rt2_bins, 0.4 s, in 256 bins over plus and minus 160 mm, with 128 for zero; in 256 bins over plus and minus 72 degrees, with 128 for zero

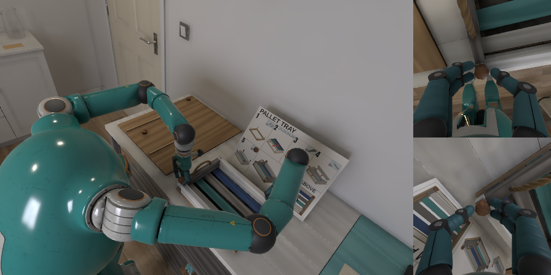R 578 -403 905, 0 -1 -100, -85 52 -1, 28, tips 0 -23 145, 12 23 146, -12 22 147. L 359 -93 905, -1 0 -100, -26 -97 0, 29, tips 0 24 145, 12 -22 147, -12 -22 147. Base. Camera -51 -575 1683, 55 51 -66, 74 -67 10

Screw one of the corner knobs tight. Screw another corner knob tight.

0 129 127 128 128 128 128 244 128 129 127 128 124 129 128 127 128 127 129 128 128 128 128 220 128 128 128 128 133 128 128 134 128 128 128 128
